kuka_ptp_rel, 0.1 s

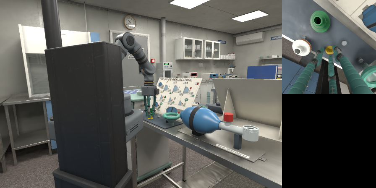R joints -63 86 31 109 -12 46 101, 457 2 911, 0 0 -100, 69 -73 0, 36. Torso joints 759. Base. Camera -453 -357 1199, 90 41 -15, 41 -91 -4

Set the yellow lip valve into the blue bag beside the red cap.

PTP_REL {A1 -0.08, A2 0.09, A3 0.12, A4 0.13, A5 0.08, A6 -0.29, A7 0.06}
